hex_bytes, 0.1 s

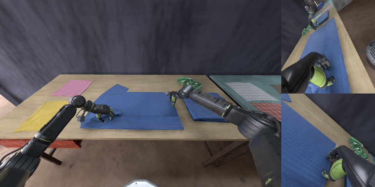R 246 534 522, -1 100 0, -1 0 100, 33, tips 15 23 124, 21 71 126, 4 71 125, -12 72 121, -27 74 109. L -229 545 371, 1 100 0, -94 1 -34, 37, tips 15 -21 124, 21 -73 125, 4 -73 125, -13 -73 121, -28 -75 110. Base. Head 0 40. Camera 1369, 0 64 76, 100 0 0

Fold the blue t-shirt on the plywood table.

800800800800800800A698008008008008008008008008008008008008008008008008008008008008009CA8008008008008008008008008008008008008008008008328007FD800800
